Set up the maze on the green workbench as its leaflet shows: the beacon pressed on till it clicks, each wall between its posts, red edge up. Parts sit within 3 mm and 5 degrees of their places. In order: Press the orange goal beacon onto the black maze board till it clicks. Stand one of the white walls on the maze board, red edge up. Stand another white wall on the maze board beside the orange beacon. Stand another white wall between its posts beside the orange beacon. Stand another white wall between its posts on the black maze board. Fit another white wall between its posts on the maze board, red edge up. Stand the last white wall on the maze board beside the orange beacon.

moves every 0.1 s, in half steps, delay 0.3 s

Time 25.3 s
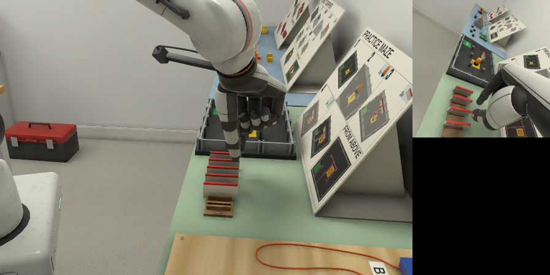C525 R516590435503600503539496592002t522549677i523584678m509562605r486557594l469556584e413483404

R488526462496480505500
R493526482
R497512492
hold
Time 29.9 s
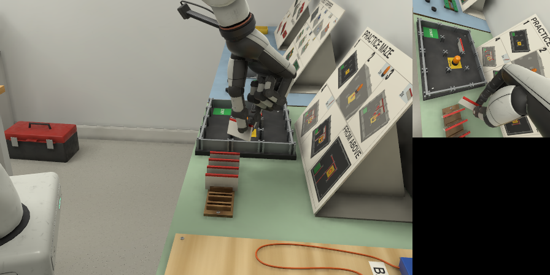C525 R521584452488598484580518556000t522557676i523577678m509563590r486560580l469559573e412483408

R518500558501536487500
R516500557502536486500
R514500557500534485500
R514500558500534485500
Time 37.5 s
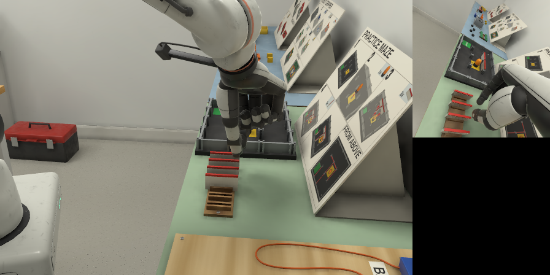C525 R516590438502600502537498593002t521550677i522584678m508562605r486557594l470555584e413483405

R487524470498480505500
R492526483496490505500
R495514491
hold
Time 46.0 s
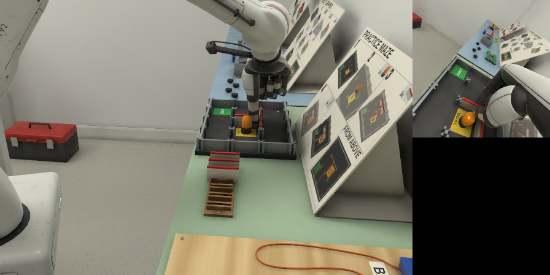C525 R530599502500600508520492598000t521555676i524578678m509564589r486561579l469559572e443496424

hold
Rt500497500
hold
Rt501497500
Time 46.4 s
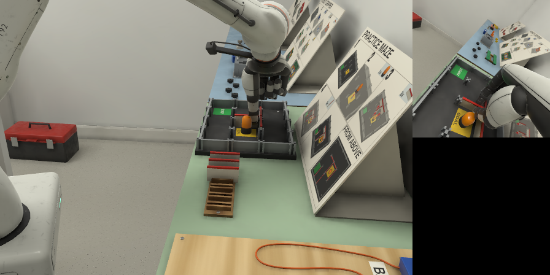C525 R530599502500600508520492598000t521554676i524580678m509564589r486561579l469559572e443496424

Rr501500500l499500500
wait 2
R497470497t501497501r499500500l501500500
R495448491
R488448462500498500500m500499502r499499502l501500502
R478472427497496501500t499499500i499501500m500500503r500496504l501498505
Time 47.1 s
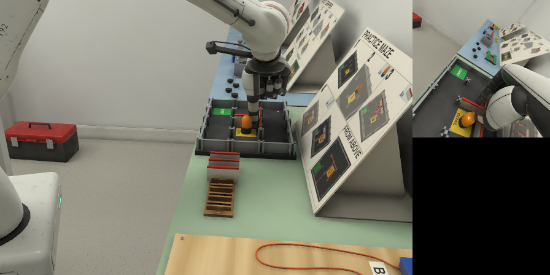C525 R530599502500600508520492598000t521553675i524581678m509564589r487561579l468559572e443496424

R473486403497496501500i499502500m500498510r500498508l501497507
R471494398496496500500m500499507r500499506l501499504
R470500399495496502500m500497507r500500504l501498505
R470500395495496502500m499498505r500500503l501498504
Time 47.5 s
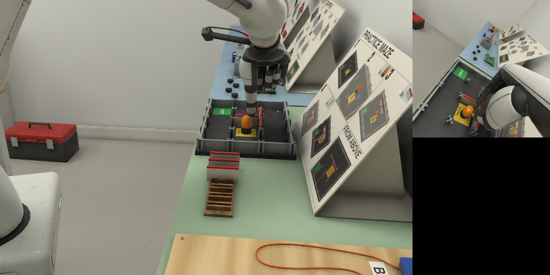C525 R527590492500600507518493598002t522550676i523582678m509563592r486558583l469558576e438492420

R468500394495494502500m499499505r500500503l501498504
R468500394495494502500r500500503l501500503
R469500397493496501500m500501502r500500503
R469500397493496501500m500501502r500500503
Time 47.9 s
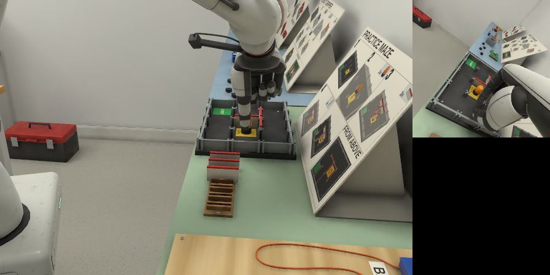C525 R521590470501600506515494599001t521550676i523584678m509560601r486557589l469555582e429488412

R469500397495494502500m500501502
R471502402494494504500m500501502
R480516432m500501501
R488526462
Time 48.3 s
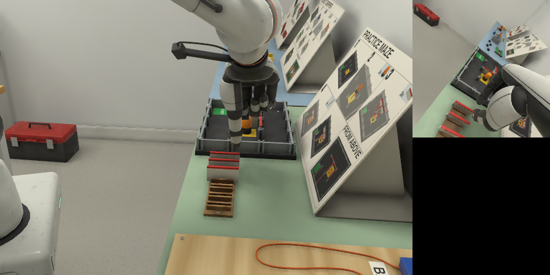C525 R516590450502600503513497599001t521550676i523584678m509561604r486557593l470555584e422485406

R495522482
hold
R498500499
hold
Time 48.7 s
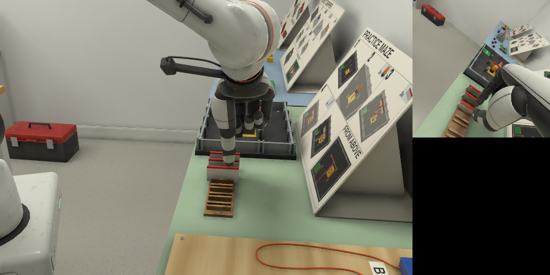C525 R511594435500600502510498599002t521550676i523584678m509562606r486557593l470555584e420484404

hold
hold
R500500500
hold
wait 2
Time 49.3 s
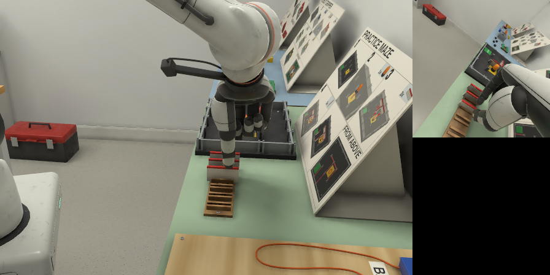C525 R511594434500600501510499599002t521550676i523584678m509562606r486557593l470555584e421485404

R500512500498500499500
R501524498
R498528499
R498524499
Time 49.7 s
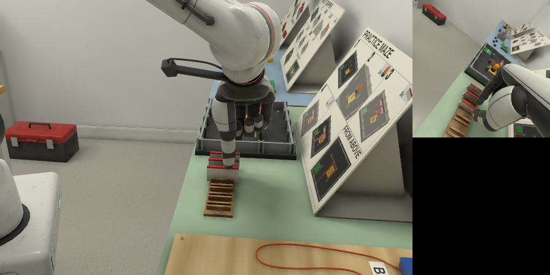C525 R511595435500600500510500599002t521550676i523584678m509562606r486557593l470555584e421485404

R498514499
hold
hold
R500498500t500501500i500498500
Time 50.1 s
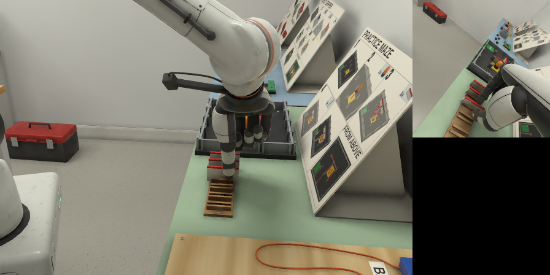C525 R511600434500600500510500599002t521550676i523584678m509562606r486557593l470555584e424485404

R499500502t500503500i500496500
R498500504
R498498504t500503500i500496500
R499498502t500503500i500496500
R500494500i501496500
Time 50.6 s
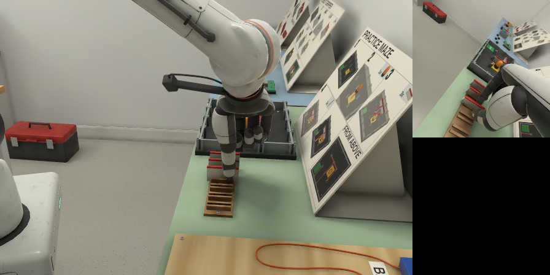C525 R512601435500600500510500599001t521550676i523583678m509562606r486557593l470555584e424485404

R498470499t500503500i501495500
R499442502t500502499i501496498m500500499
R499424517502502496500t501509497i502490496m500500496r500500497l500501497
R498424539502502496500t502516494i503484493m500499495r500500496l501500496
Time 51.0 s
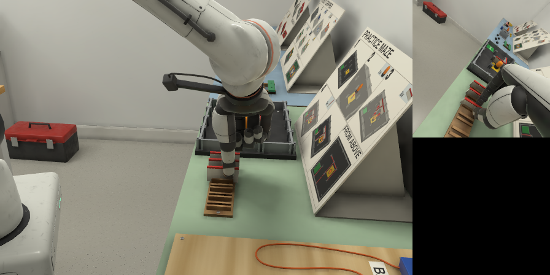C525 R512600435500600500510500599000t522554676i523578678m509562606r486557593l470555584e424485404

R496452568502502496500t502517494m500500495r500500496l501501496
R498482600504504495500i502484494m500500495r500500496l501501496
R497500610504504495500m500500496r500500496
R497500610505504493500m500500496r500501496l500501497
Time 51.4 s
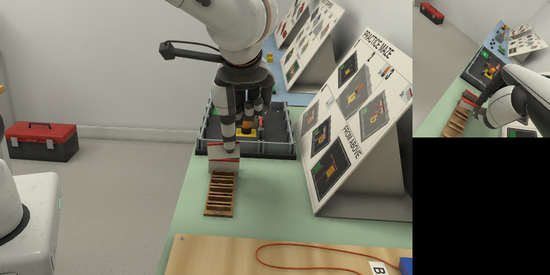C525 R512586439502600500511499599000t522555676i524576678m509562602r486557591l470556582e416484405

R497498612506504492500m500500496r500501496l500501497
R496498609506504492500m500500496r500501496l500501497
R496498609506504492500m500500496r499501496l500501497
R497500610508504492500m500501496r499501497l500501497
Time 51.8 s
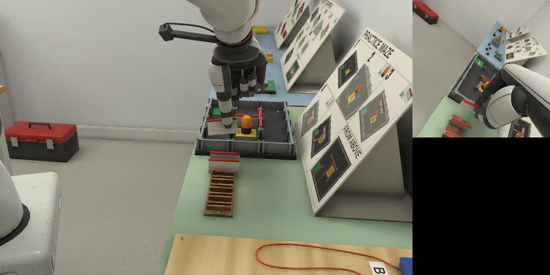C525 R511584462505600502514498599000t521555675i524576678m509562597r486558586l470557578e415483408

R497502612508504492500
R497504601506504492500m500502498r500502498
R496516575
R498528540506502496500
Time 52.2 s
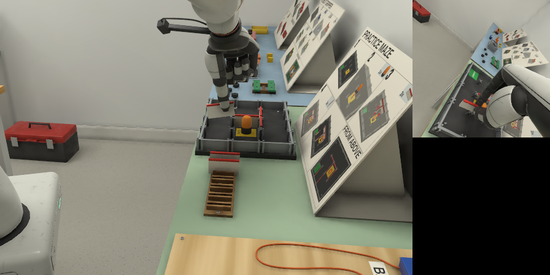C525 R511584483509600503516495599000t521555676i524575678m509562592r486559582l469558574e417484412

R499522517
R499508502
hold
hold
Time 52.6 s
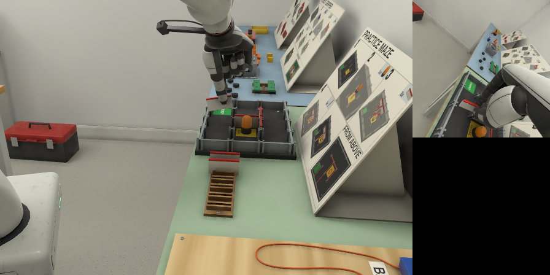C525 R511588503513599505518493598000t521555676i524575678m509564590r486560580l469559573e420485417

hold
hold
R501498498502502505500
R503500499502506510500
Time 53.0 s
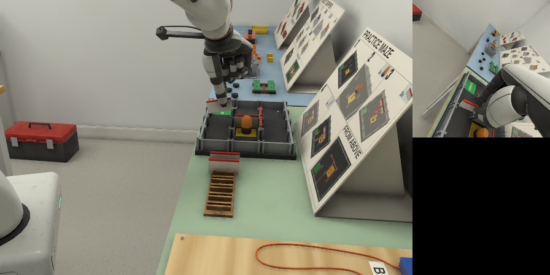C525 R511589504513599507519491598000t521555676i524575678m509564590r486560580l469559573e420485417

R503504499
R500508500t503516495m500500499r499501499
R498512499
R498512499
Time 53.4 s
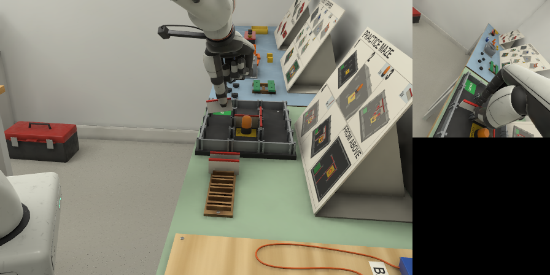C525 R511589504511599507520491598000t521555676i524575678m509564590r486560580l469559573e422486418

R499510497
R499506497
R496504498
R496502498502500501500
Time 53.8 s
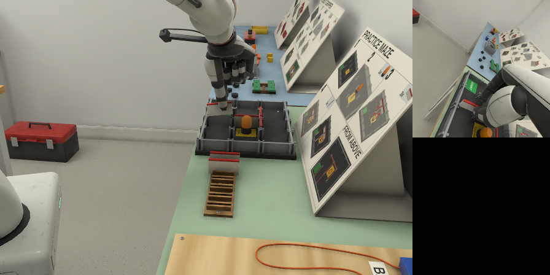C525 R511591504509599507522491597000t521555676i524576678m509564589r485561579l469559573e423486418

R499502497501500507500
R503506497501500512500
R505512498502500514500
R506518496502500514500
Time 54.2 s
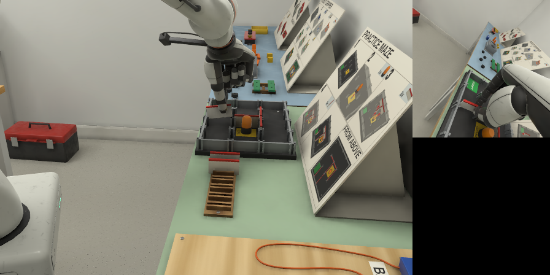C525 R511593504509599508521491597000t521555676i524576678m509564589r485561579l469559573e423486419

R506520496501500512500
R505520498500500509500
R503514499
R499508497t504516494
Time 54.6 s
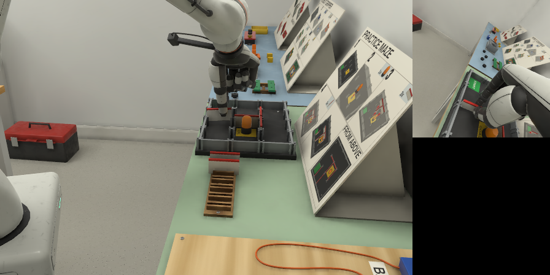C525 R511595504501600509522491597000t521555676i524576678m509564589r485561579l469559573e429489421

R499502497
hold
hold
Rt503512496i502488496
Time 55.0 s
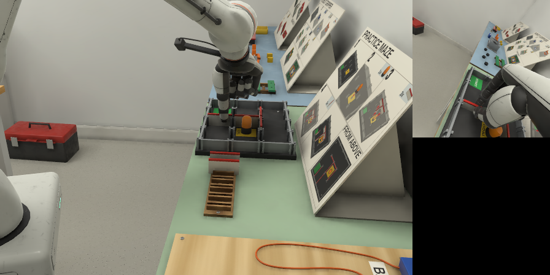C525 R512599504495599509522492597000t522555676i524576678m509564589r485561579l469559573e432490422

R499498497t501504499i501496499
Rt500499500i500501500
Rt500499500
Rt500498500i499502500
Rt500498500i499502500
R498496499t500497500i499503500
R498478499
R497452497t500499500i499504500m500498506r500498505l500499502
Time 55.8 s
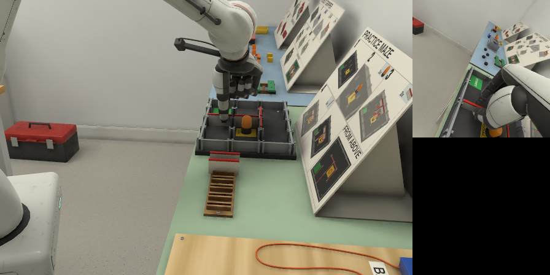C525 R512599504495600509523492597000t522553676i524577678m509564589r485561579l469559573e432490422

R497450466498498499500m500499506l501497508
R499466428496494498500t500499500i500503500m500498511r501498510l500499506
R499486399496494498500t500499501m500500506r501498507l500499503
R498496390496494498500i500501500m500501506r500500505l501500502
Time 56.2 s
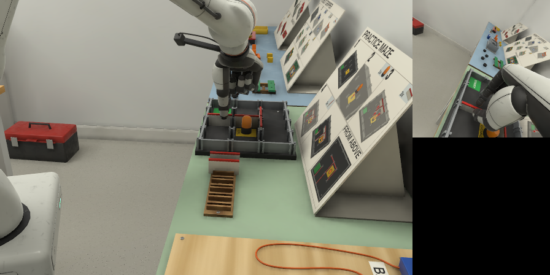C525 R512595504495600509523492597000t521550676i523580678m509564590r485560580l469559573e430489421

R499500388494494499500m500500503r500500503l501500502
R499500388494492499500m500500503r500500503l501500502
R498498390494492499500m499500503l500500502
R497500387494494499500r500499502l500500502
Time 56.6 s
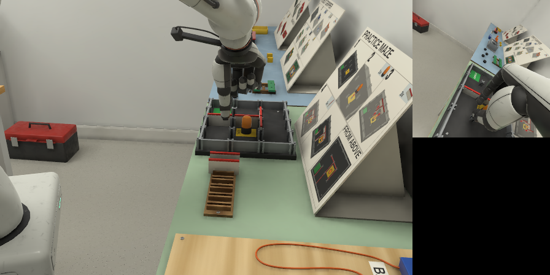C525 R512590485498600507519494598002t521549677i523583678m509563600r486558590l469557579e425486414

R498500390491494500500m500500502l500500502
R498502390491494500500
R499512412494494499500m500499501l501499501
R498526445l501499501
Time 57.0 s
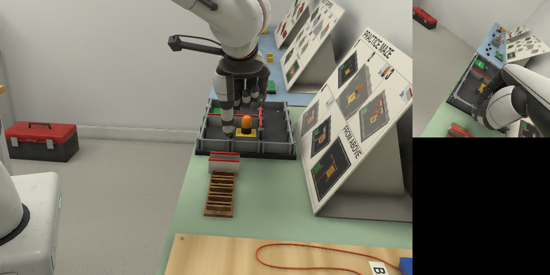C525 R512590462500600504514496599002t521549677i523584678m509563604r486557593l469557582e421485408

R498524475
R498512490
Rl500500501
hold
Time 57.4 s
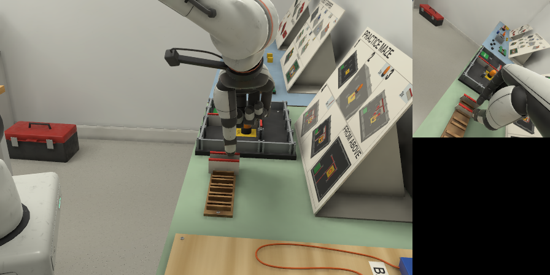C525 R512592444501600502511498599002t521549677i523584678m509562605r486557594l470556584e421485405

hold
R500508500
R500520500497498501500
R498526499
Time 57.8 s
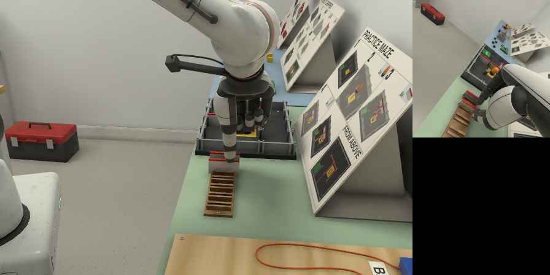C525 R512595442500600500510500599002t521549677i523584678m509562605r486557594l470556585e422485405

R498524499
R498516499
hold
R498500499
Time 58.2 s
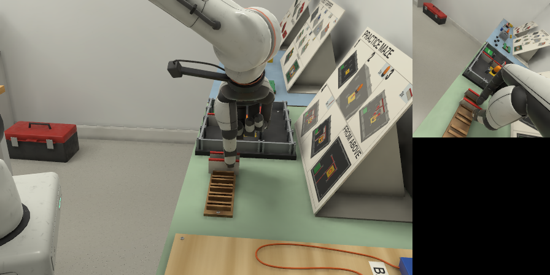C525 R512598442500600499509501600002t521549677i523584678m509562605r486557594l470556585e424485405

hold
Rt500502500
R500498500t500506500i500496500
R499498502
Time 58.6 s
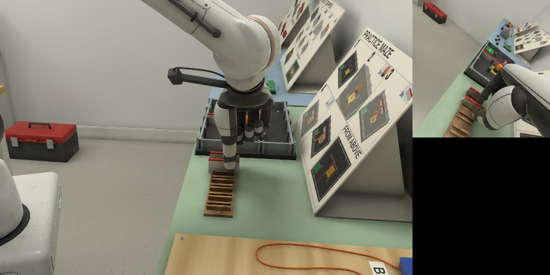C525 R512601442500600499509501600002t521549677i523584678m509562605r486557594l470556585e425486405

R499498502t500506500i500495500
R499498502t500505500i501495500
R499498502t500503500i500499500
R499498502t500507497i501493497m500500498r500501498l500500498
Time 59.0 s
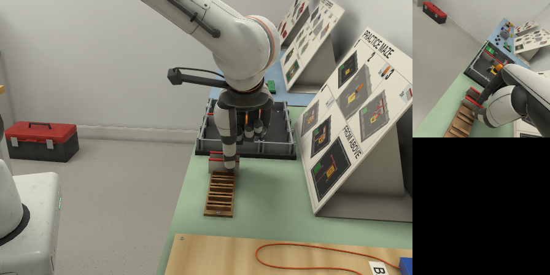C525 R512601443500600499509501600000t521554677i523581678m509562605r486557594l470556585e425486406

R500480500t501514494i502486494m500499495r500500496l501500496
R498452499t502518493i503482493r500500496
R498428510501502498500m500500495r500500496l501501496
R498418525503504499500m500500495r500500496l501501496
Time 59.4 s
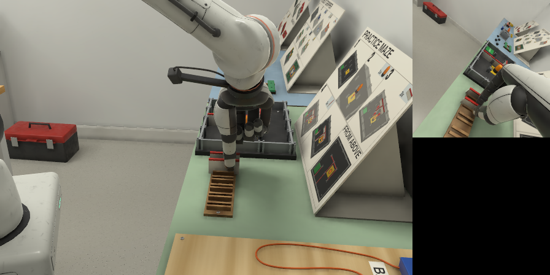C525 R512600443500600499509501600000t521557677i523579678m509562605r486557594l470556584e425486406

R499438556503504499500r499500496
R499474587503504497500m500500496r499501496l500501497
R499498607503504497500m500500496r500501496l500501497
R498500608503504497500
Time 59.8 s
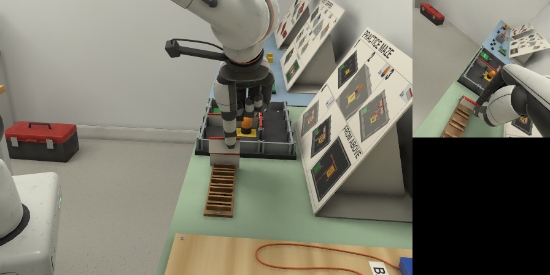C525 R512589445501600500510500599000t521557676i523578678m509561599r486557589l470556580e418484406

R499500611504504495500m500500496r500501496l500501497
R499500607507504494500
R500500609507506494500m500501497r499502498l500501498
R498500608507506494500
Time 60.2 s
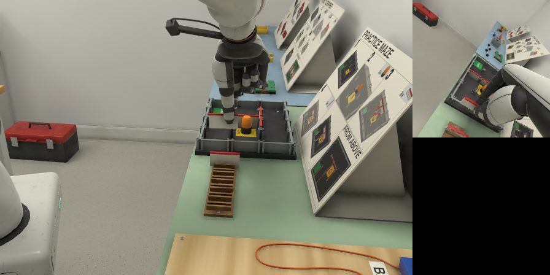C525 R512584467502600501514499599000t521557676i523578678m509562594r486558583l470558575e418484409

R499500611507504494500m500502498r499502499
R499498607507504494500
R498498608507506494500
R498500604
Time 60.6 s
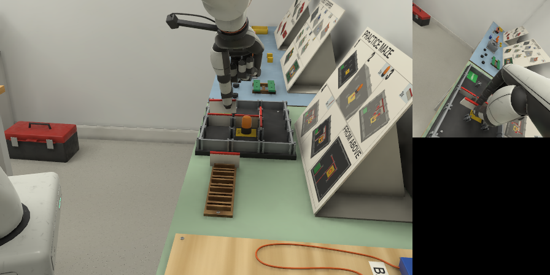C525 R513584491505600503517496598000t521557676i523578678m509563591r486559580l469559573e421485415

R500512581506504496500
R499528548
R500524520
R500510504503500497500
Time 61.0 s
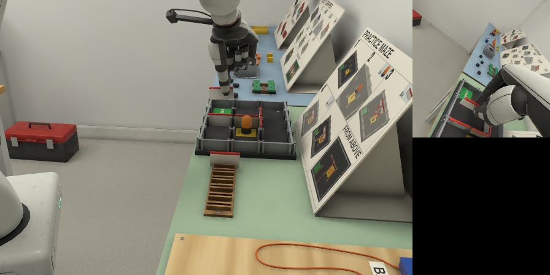C525 R513584512507600505520494598000t521557676i523578678m509564589r485560580l469559573e426488423

hold
hold
R497500497499494493500
R493502495495488487500
